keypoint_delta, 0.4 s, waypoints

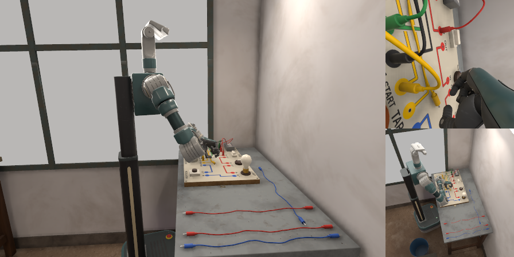R 116 462 1243, 27 79 -56, 90 0 43, 10, tips 18 29 106, 17 65 108, 7 44 74, -10 40 66, -21 39 59. Base. Camera 1323, 0 22 98, 100 2 0

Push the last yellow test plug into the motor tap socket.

R502506502501497498494497493t500500500i500500500m500500500r500500500l500500500 B500500500
